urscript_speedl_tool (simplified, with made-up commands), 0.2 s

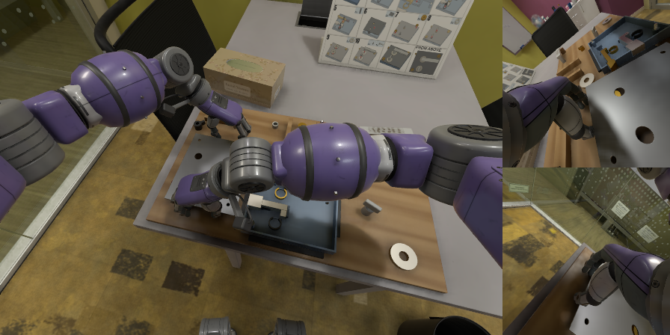R -113 478 185, -4 100 2, -99 -4 11, 46, tips 18 17 125, 24 77 126, 7 79 126, -10 40 66. L -61 475 395, 0 100 3, -100 -1 10, 45, tips 12 -17 124, 23 -78 125, 6 -77 125, -10 -40 66. Base. Head 0 58. Camera 1246, 0 85 53, 100 0 0

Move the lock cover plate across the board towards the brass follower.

right: speedl(in_tool([0.000, 0.000, 0.000, 0.00, 0.00, 0.00]), a=5)
right: rq_move(135)
right: set_thumb([-0.007, 0.001, -0.004])
right: set_index([0.000, 0.000, 0.000])
right: set_middle([0.000, 0.000, 0.000])
right: set_ring([0.000, 0.000, 0.000])
left: speedl(in_tool([0.000, 0.000, 0.000, 0.00, 0.00, 0.00]), a=5)
left: rq_move(131)
left: set_thumb([0.015, 0.006, 0.003])
left: set_index([0.005, 0.003, 0.002])
left: set_middle([0.000, 0.000, 0.000])
left: set_ring([0.000, 0.000, 0.000])
set_base([0.000, 0.000, 0.00])
set_head([0.00, 0.00])
